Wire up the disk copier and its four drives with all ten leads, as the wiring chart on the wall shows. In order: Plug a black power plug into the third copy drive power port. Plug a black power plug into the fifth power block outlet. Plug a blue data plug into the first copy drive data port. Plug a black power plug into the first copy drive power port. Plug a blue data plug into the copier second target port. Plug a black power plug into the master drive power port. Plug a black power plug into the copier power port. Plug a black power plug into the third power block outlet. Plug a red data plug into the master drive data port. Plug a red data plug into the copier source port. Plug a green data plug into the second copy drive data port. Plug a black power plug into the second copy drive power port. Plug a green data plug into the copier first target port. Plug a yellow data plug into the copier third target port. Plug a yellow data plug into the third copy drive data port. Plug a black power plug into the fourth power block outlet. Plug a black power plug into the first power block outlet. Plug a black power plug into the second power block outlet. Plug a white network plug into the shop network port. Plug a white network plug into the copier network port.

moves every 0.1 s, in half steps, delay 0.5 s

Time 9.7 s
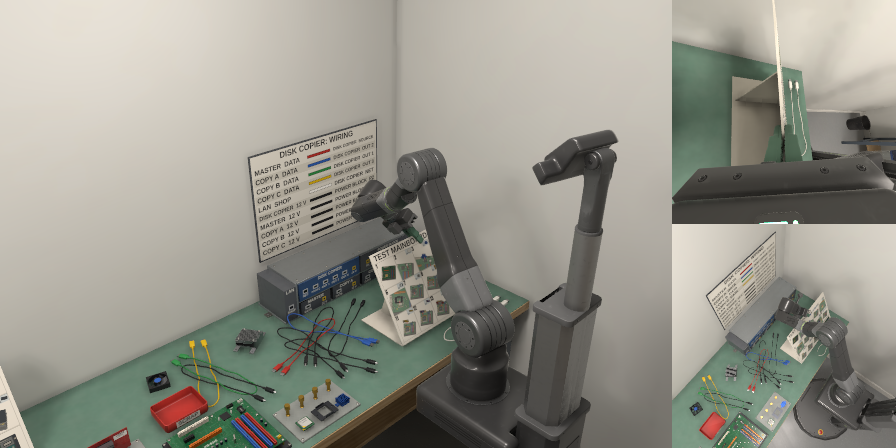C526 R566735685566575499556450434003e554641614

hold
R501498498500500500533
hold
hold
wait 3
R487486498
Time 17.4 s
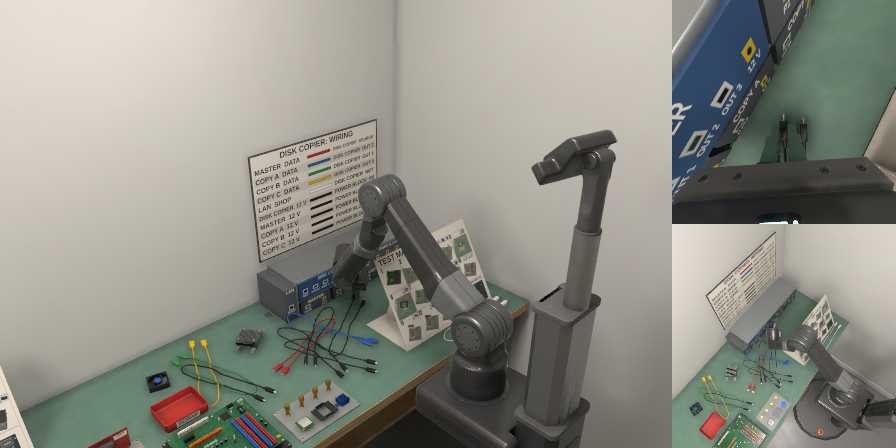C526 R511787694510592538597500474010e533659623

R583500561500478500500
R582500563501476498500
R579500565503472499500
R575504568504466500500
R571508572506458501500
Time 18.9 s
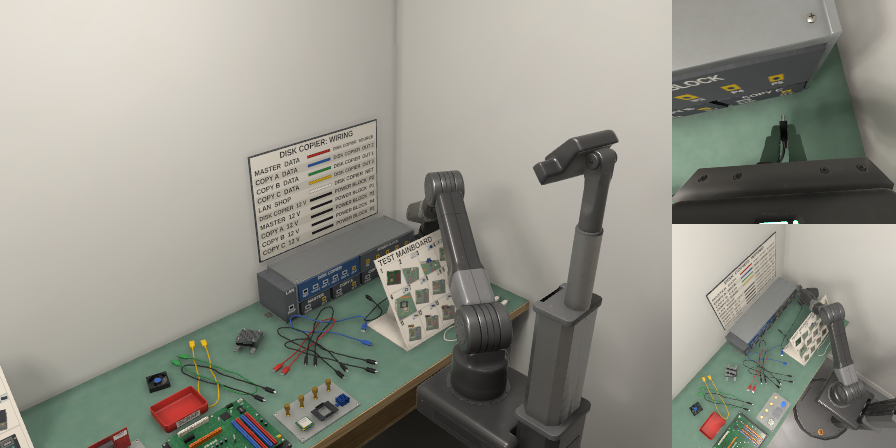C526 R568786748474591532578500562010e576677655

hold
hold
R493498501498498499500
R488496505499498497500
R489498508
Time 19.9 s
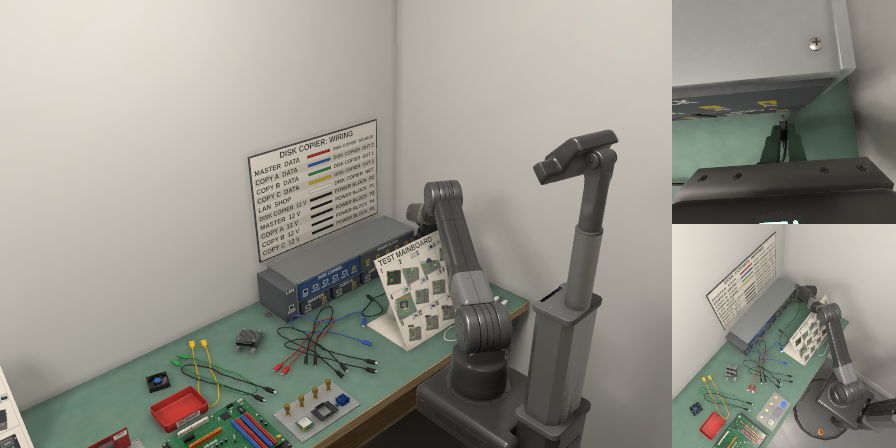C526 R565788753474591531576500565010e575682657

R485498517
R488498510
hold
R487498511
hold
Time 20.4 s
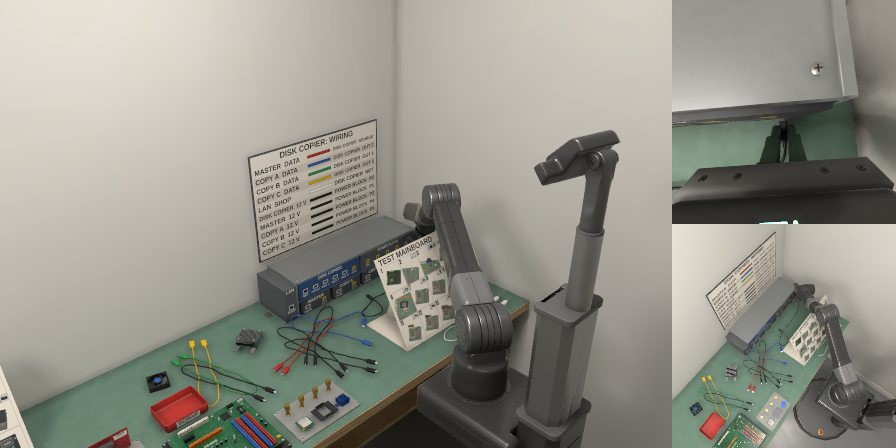C526 R563788755474592530576500565010e573685658

hold
R495498502
R501498494
R502498492
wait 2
R498498495499498502510
R497498496
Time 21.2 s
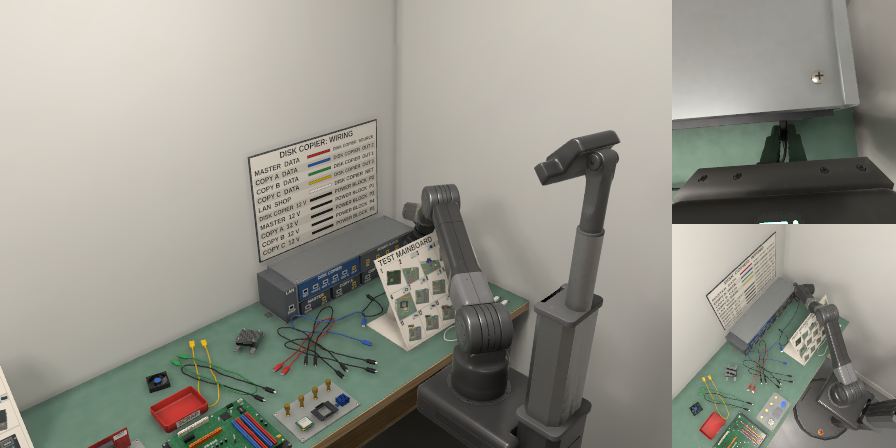C526 R563788755474591531576499565010e573684658

hold
hold
hold
hold
hold
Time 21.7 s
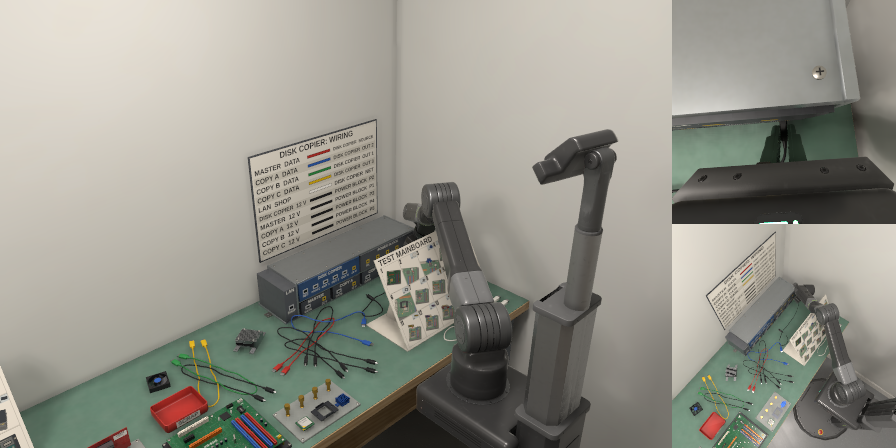C526 R563788755473591532576500565010e574684658

hold
R513470484
R525444465
R529438443499502497500
R521452425497502496500
R485472420494504495500
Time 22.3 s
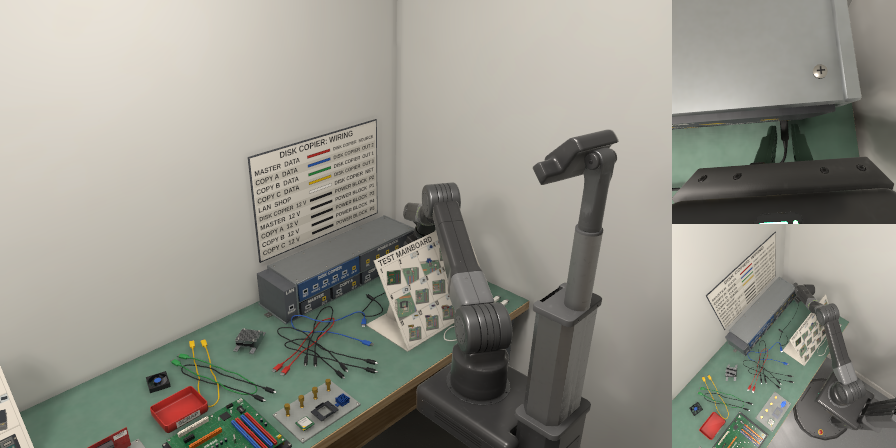C526 R563788754473591531576500565020e574684658

R448490422492504494500
R428498422490504493500
R428498422490506493500
R428498420490508493500
R428498422492506494500
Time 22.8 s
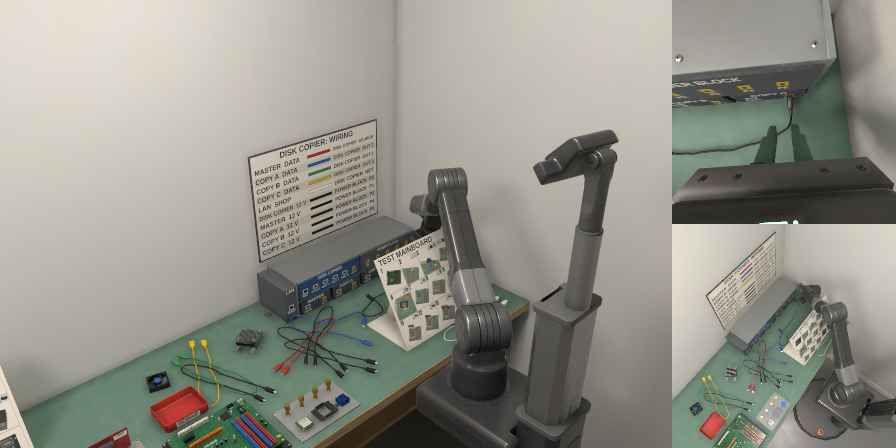C526 R565776737476593529577500563020e575666647

R428498422492506494500
R429500423490506493500
R430506426490506493500
R431516429491504495500
R437528438493504496500
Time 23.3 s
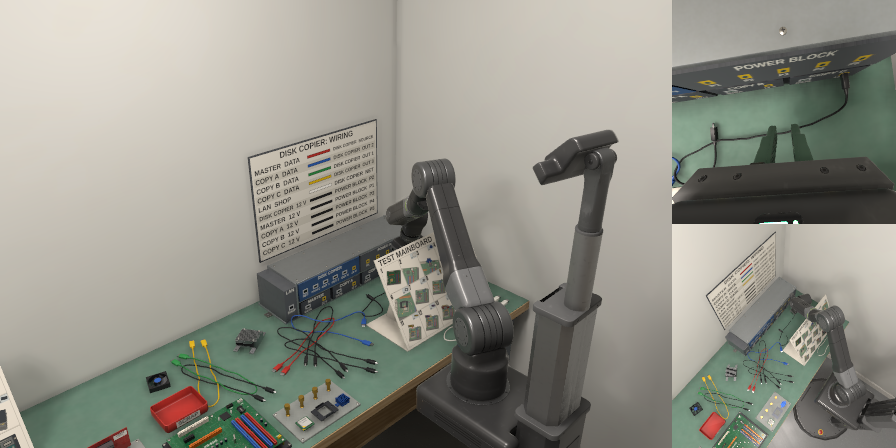C526 R547776719483596523581500559020e562656636

R448536453495504497500
R467528472496502498500
R487514486
R496504494
hold
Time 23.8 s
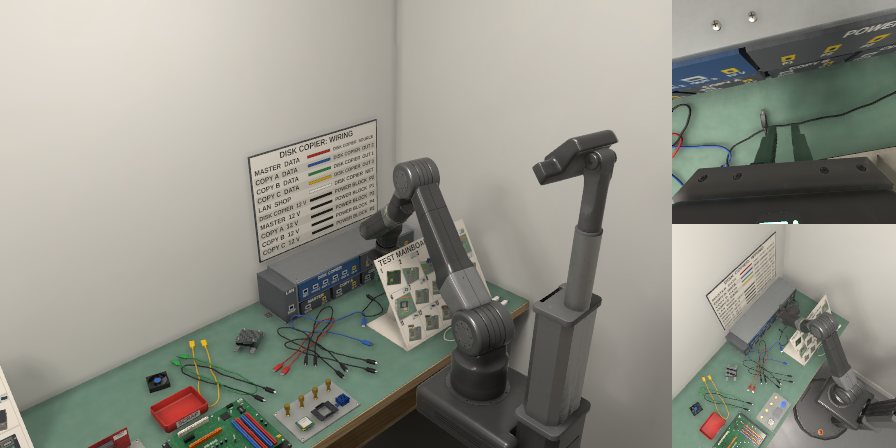C526 R528780700490598516584500555020e549654629

hold
hold
R495520504498496499500
R492542512498492499500
R492550512500492500500
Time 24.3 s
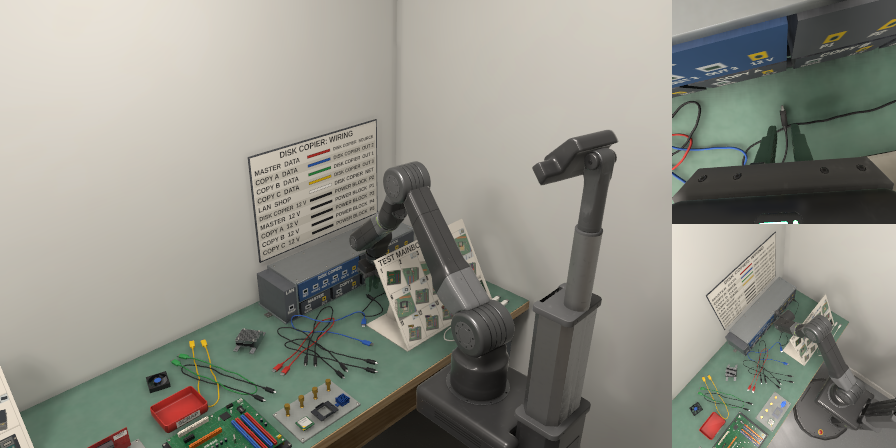C526 R523784696491598515584500554020e545656629

R497542505500494500500
R500526500
R500510500
hold
hold
R499498497500500500480
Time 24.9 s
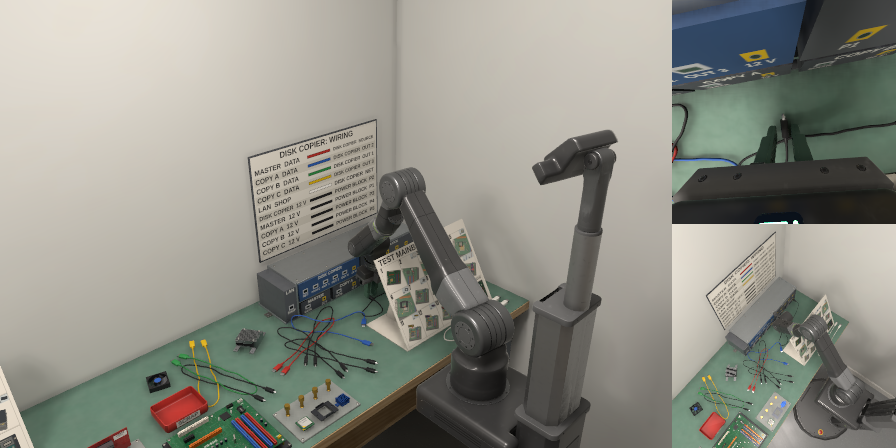C526 R521795698490599513581500559020e542664634

hold
R501498498
hold
hold
hold
hold
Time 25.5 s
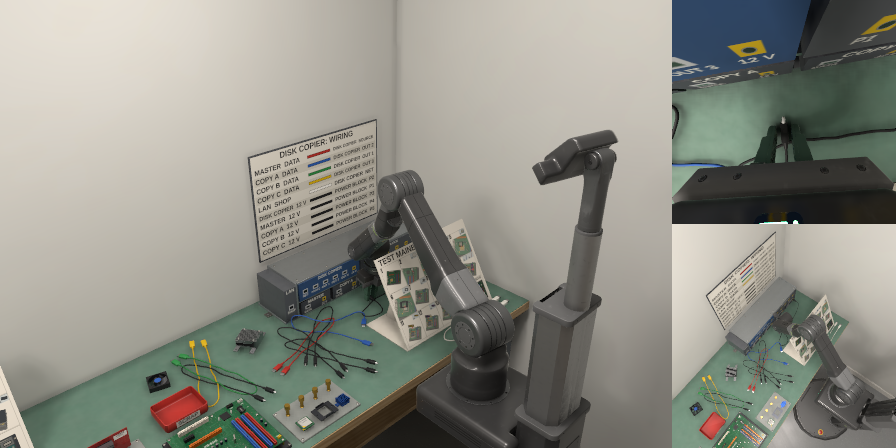C526 R521795698490599513581500559019e542665635

hold
R514466507500504500500
R531436518500506500500
R556434536500508500500
R574452554498506499500
R583470565
R587480567
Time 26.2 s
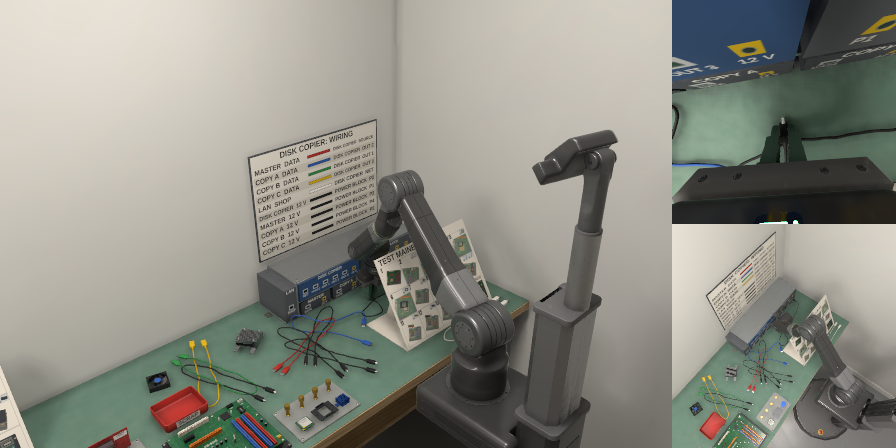C526 R523791700491599513582500557010e543663634

R589486568501498498500
R588484570
R585482571502496501500
R582478572500492500500
R574468574501486498500
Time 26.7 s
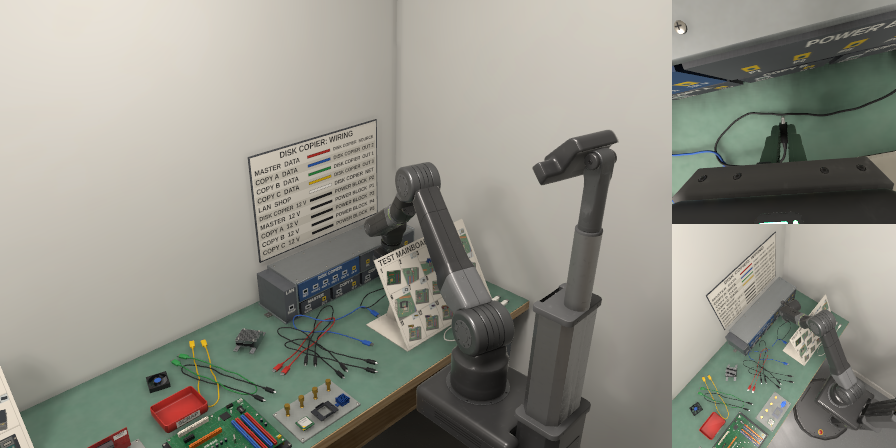C526 R544781716491599512584501555010e556660638

R559464578503484499500
R520476575502486501500
R483492568502492501500
R474500543
R485498517
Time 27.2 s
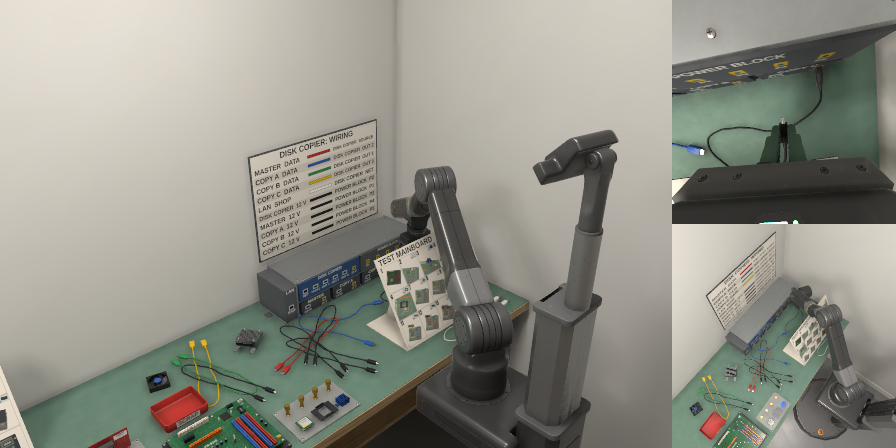C526 R565776734491599512580500560010e569668648

R495496502502500501500
R498498499
hold
hold
hold
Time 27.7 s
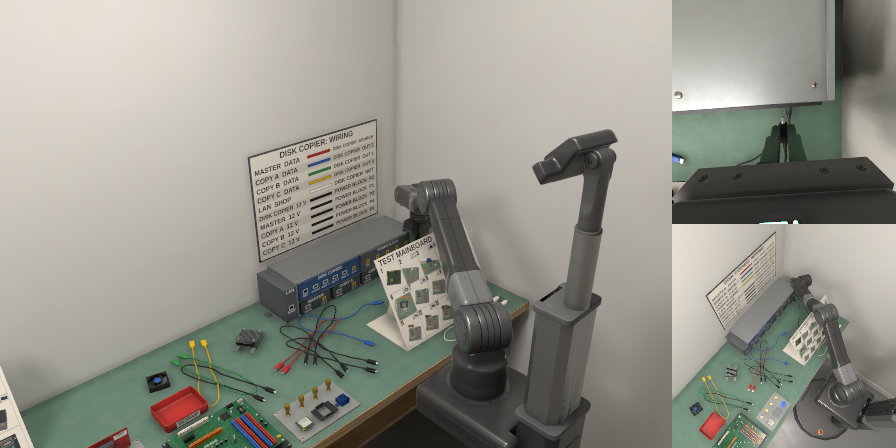C526 R565773749489599512575500566010e570680655

R495496502502500501500
R490496506
R489496508
R491496509
R489496512502500501500
R486498513
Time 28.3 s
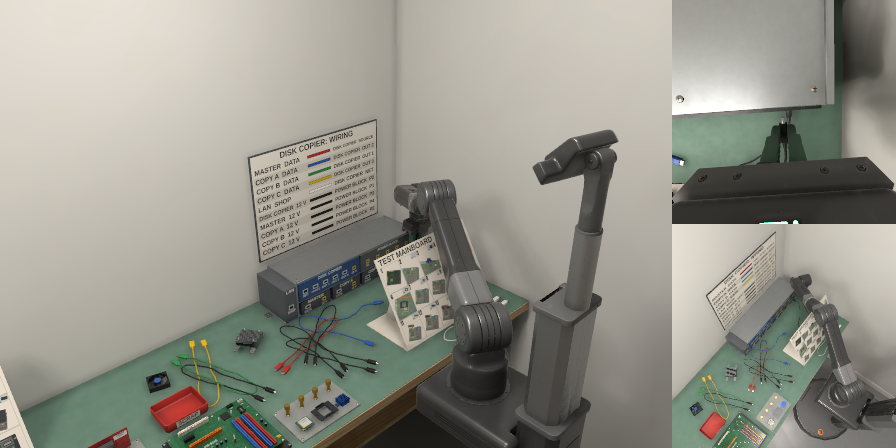C526 R565773749489599512575500566010e570680655

R483494516
R483496516
R486496515
R490496511
hold
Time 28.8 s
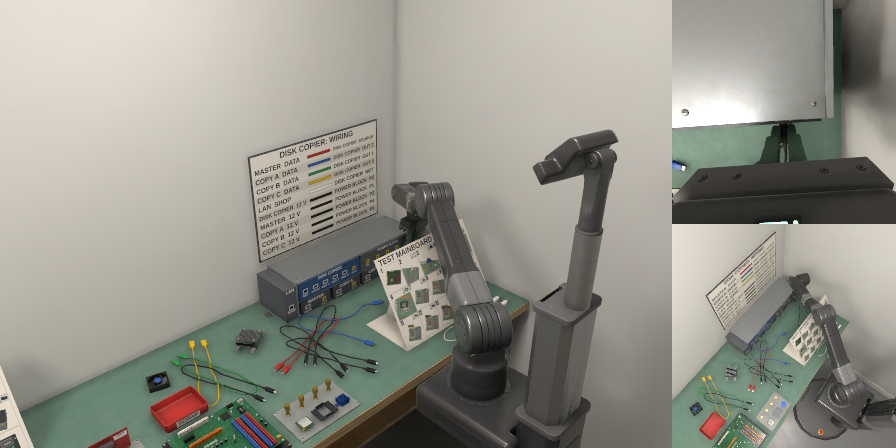C526 R562773752489599512575500566010e568685657

hold
R496496503
R503496495
R504496493
hold
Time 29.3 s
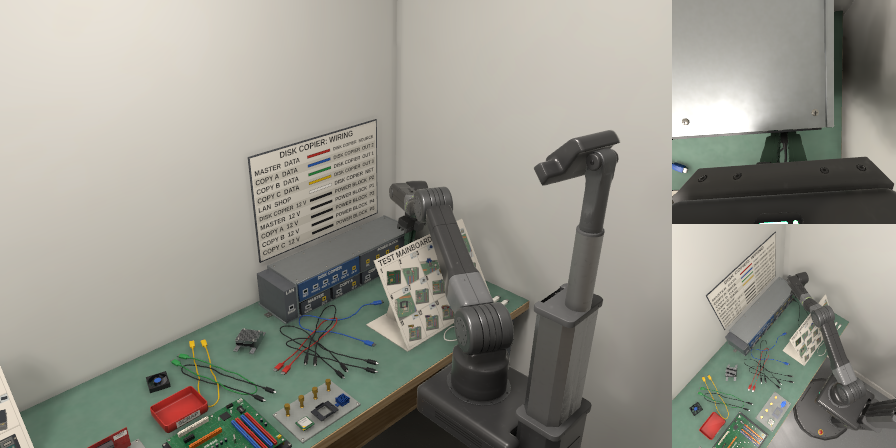C526 R561773753490599511575501566010e568688658

hold
R500496496500500500510
R497496496
hold
R499496497
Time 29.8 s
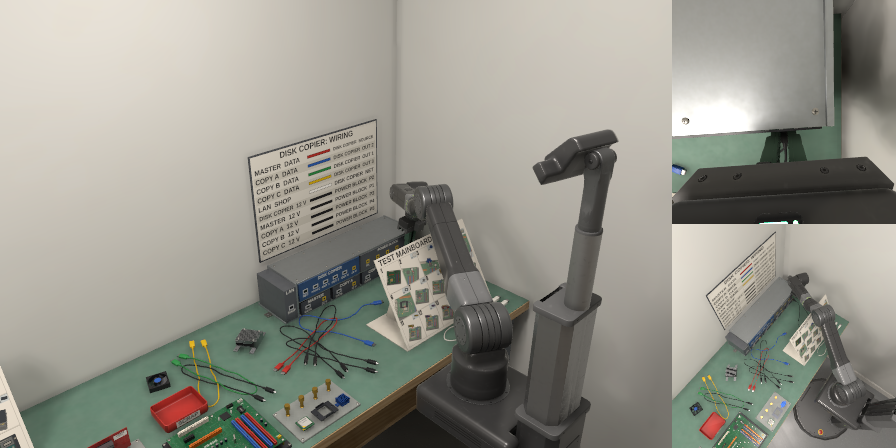C526 R561773753489598514575500566010e568684657

hold
hold
hold
hold
R515474480500500500506
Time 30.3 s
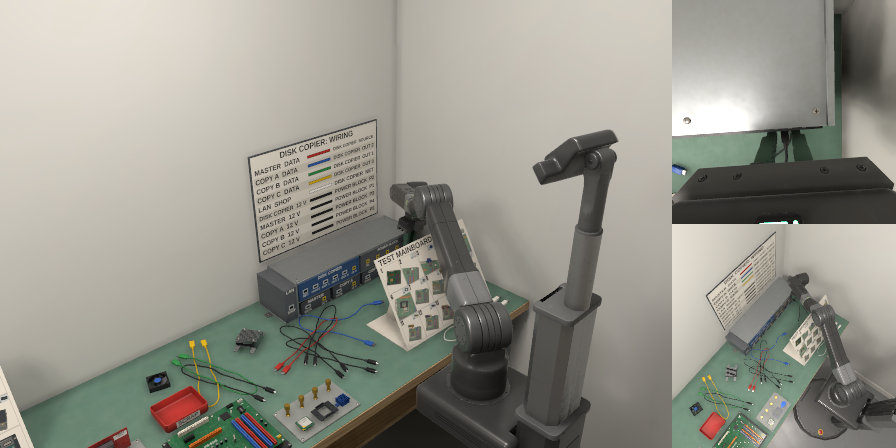C526 R561773753489598514576500566020e568684657

R528454463500502500500
R534462439502512501500
R526488423501524503500
R500496430503536504500
R472498445505546503500
R457500453506552501500
R458500454506554501500
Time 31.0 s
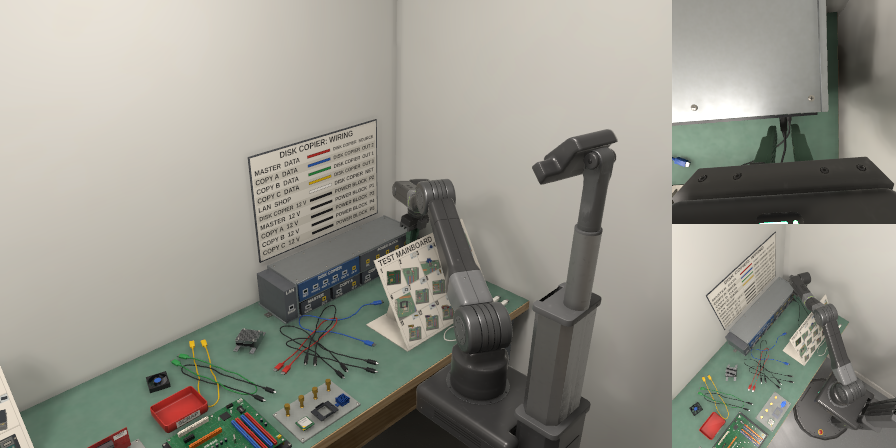C526 R566767746489598514578500563020e571673651

R461498453505552503500
R462498451505552503500
R462498451506552501500
R459498452507552499500
R460500450507554499500
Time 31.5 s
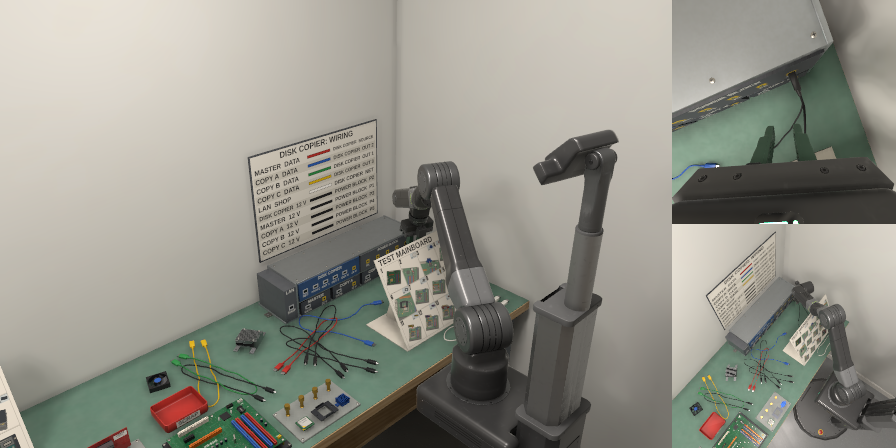C526 R561767732494597522596500529026e566659640

R462500451507554499500
R462498451505554498500
R463498449506552496500
R463500449506552496500
R463500449506554496500
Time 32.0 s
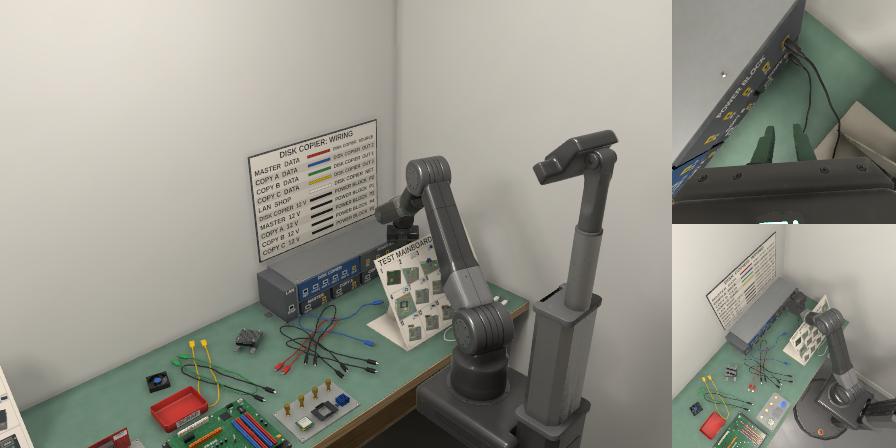C526 R550767720506596528598500480026e557653631

R464502448505554496500
R464508448503552495500
R461526449503552495500
R461546449503550495500
R465562455502542496500
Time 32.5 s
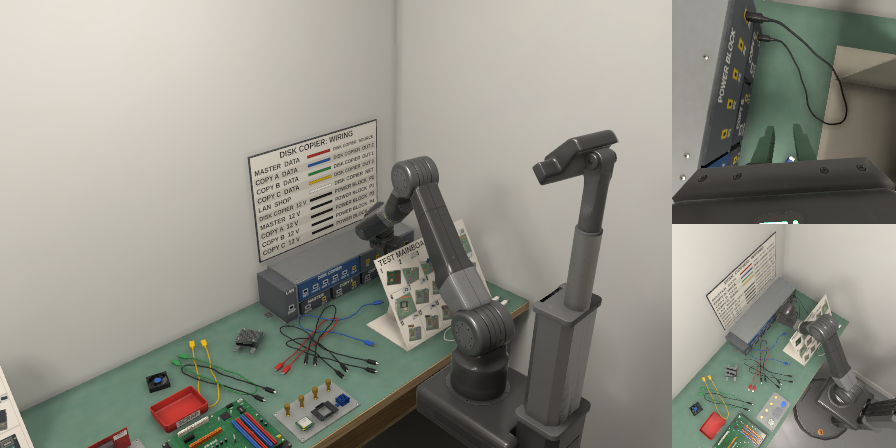C526 R538767705524593527572501431026e547652625

R472566463502534496500
R483546476501520498500
R495520488500508500500
R500506496
hold
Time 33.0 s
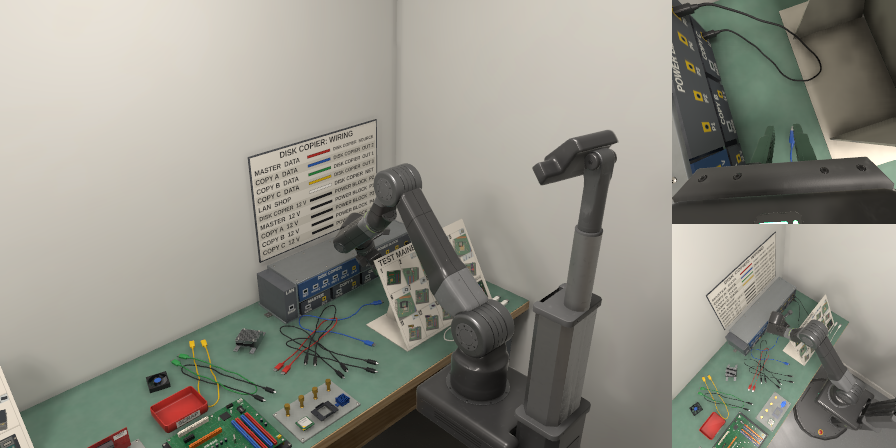C526 R528775693538591515537500407026e534659625

hold
hold
R506520501501500498500
R512542504
R511550505
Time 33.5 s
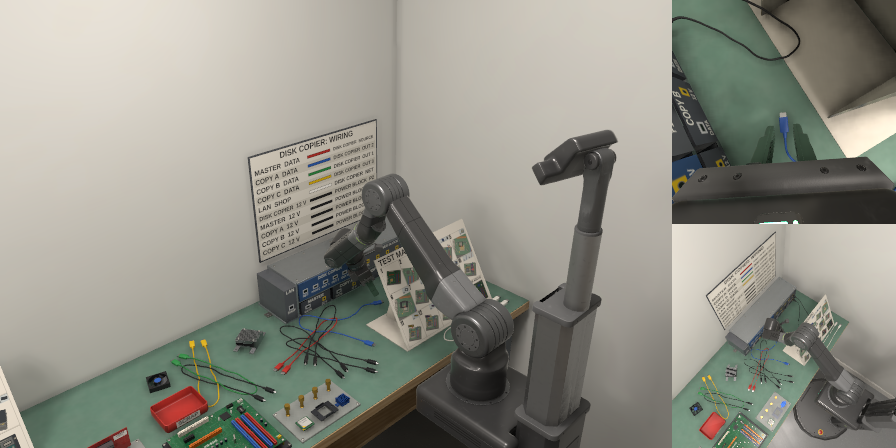C526 R525783689541591510524500403026e530664626

R508542502501498498500
R503526499
R501510498500500500500
hold
hold
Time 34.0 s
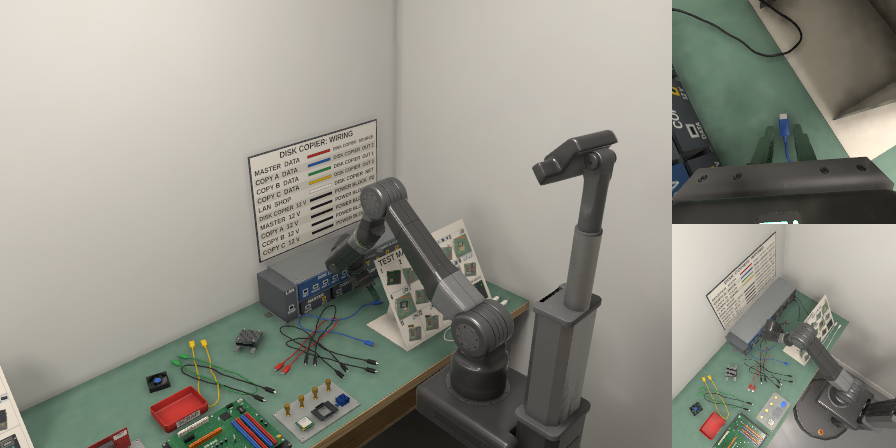C526 R527791690542590511524500403026e529669629

hold
R501500498500500500474
hold
hold
hold
hold
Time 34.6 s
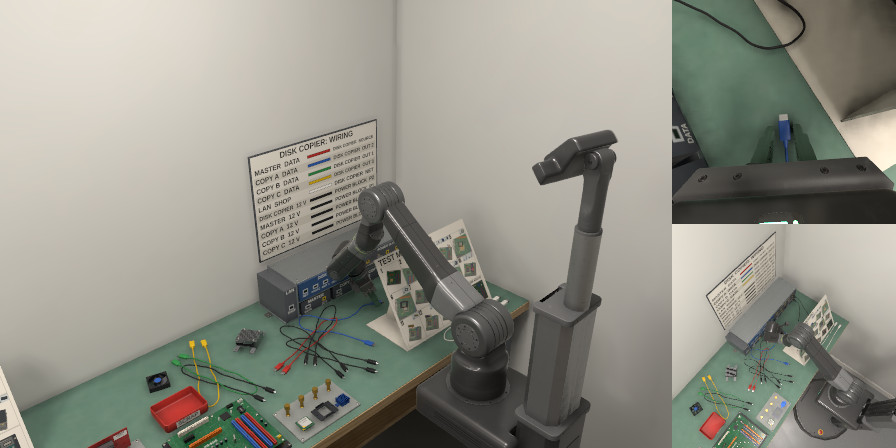C526 R527795690542590511525500403026e528671631

hold
hold
hold
R496476498500488504500
R490456497498476508500
R482456495496464512500
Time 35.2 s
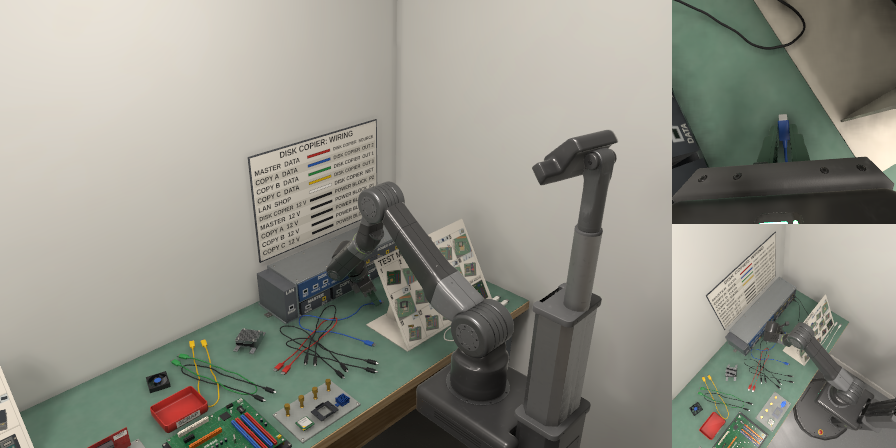C526 R527795690542590511525500403015e528672631

R479472493494454512500
R476476494492450512500
R476478494492450512500
R477480493493450510500
R479484493495450506500
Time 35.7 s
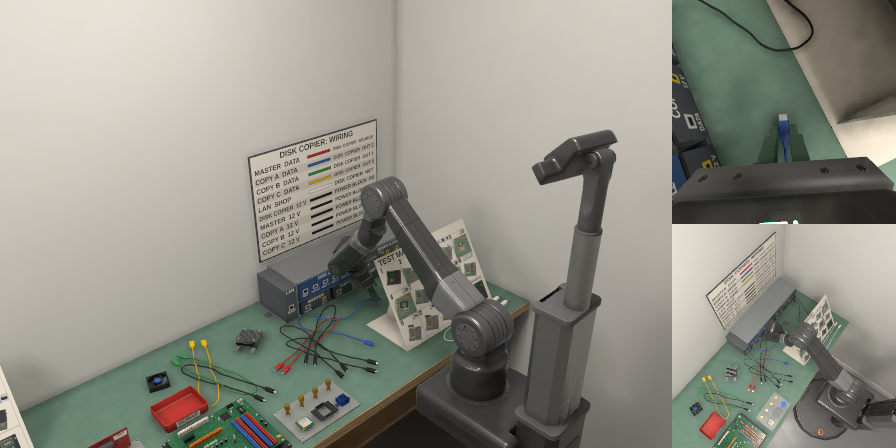C526 R525788690535592516540500409015e531664627

R478490495496448503500
R478494500499448502500
R479496501500448500500
R482498500503448499500
R479498501504448500500
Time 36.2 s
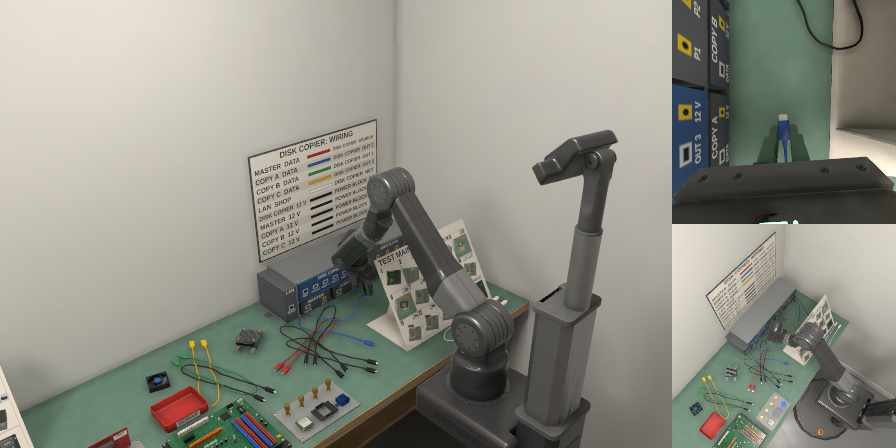C526 R518783689517596522578500438015e534657622

R479498501504448500500
R480498499503448499500
R480498499503448499500
R478498500504448502500
R478500500504448502500
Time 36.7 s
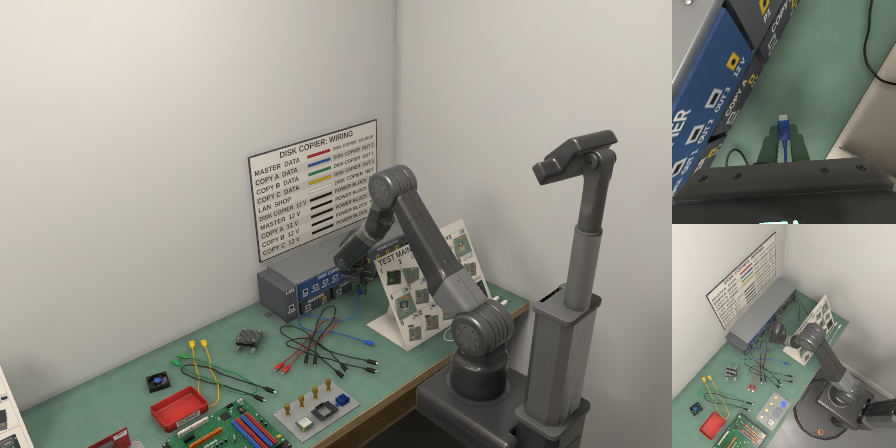C526 R511782689503596529599501488015e535655620

R479504505508448502500
R479508510512450504500
R477518515512456506500
R477524518512464508500
R486518515509478505500
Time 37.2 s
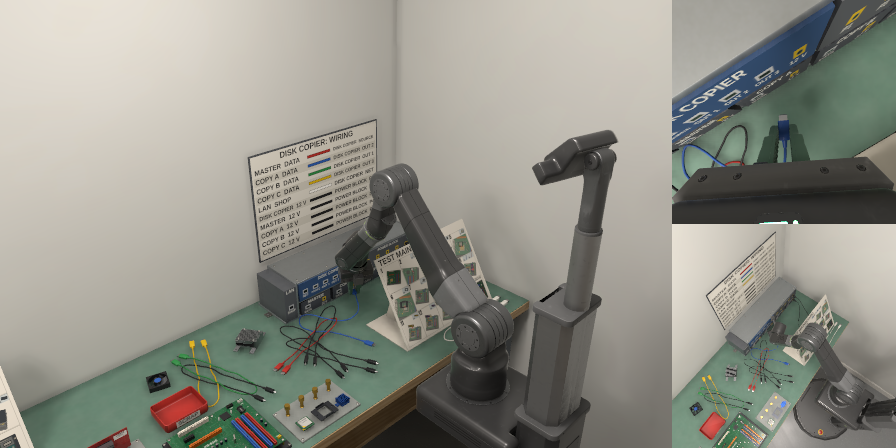C526 R506782689489595531595500533015e536654620

R495510506504492502500
R497504501
hold
hold
hold
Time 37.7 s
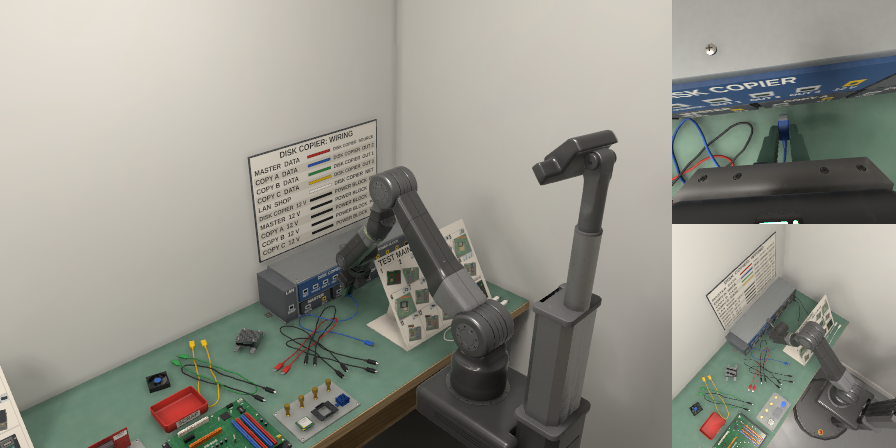C526 R500787694473590533577499564015e535658624

R496498503500498500500
R493498505
R492500507
R491500509
R489498512
R488498514
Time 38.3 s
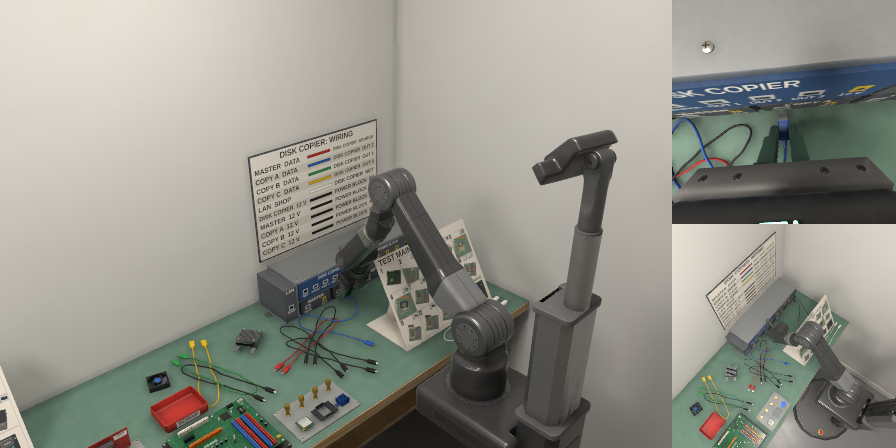C526 R499788694473590533576499565015e535659625

R486500515499500502500
R485500517
R488500514
R489500512
hold
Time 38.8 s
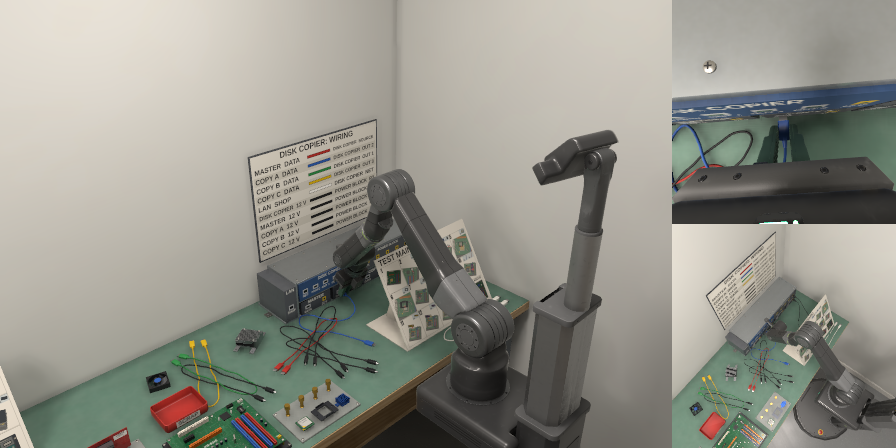C526 R497788697473591532576499565015e534661626

hold
R496500503
R502500496
R505500496
R503498495
